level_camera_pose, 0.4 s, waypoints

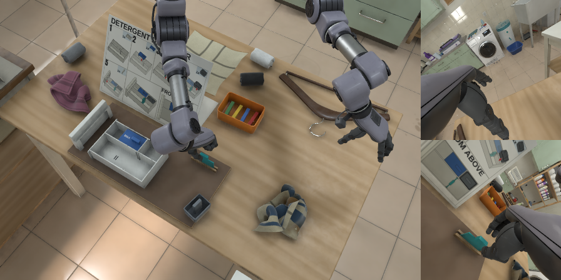R -21 1080 584, 26 95 -17, 53 1 85, 29, tips 15 24 124, 22 68 126, 5 69 125, -11 40 66, -27 38 59. L 433 955 528, -3 100 -5, -91 -1 42, 96, tips 15 12 123, 26 -105 124, 5 -106 125, -16 -106 122, -40 -102 103. Base. Camera 1179, 0 86 50, 100 0 0
R495770396526595483553501585029t500500500i500500500m500500500r500500500l500500500 L608739382497600495409499542096t500500500i500500500m500500500r500500500l500500500 B500500500

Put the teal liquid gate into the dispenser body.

R495775397526595482553502585012t500509500i499491499m500491500r500501499l500500499 B501499500
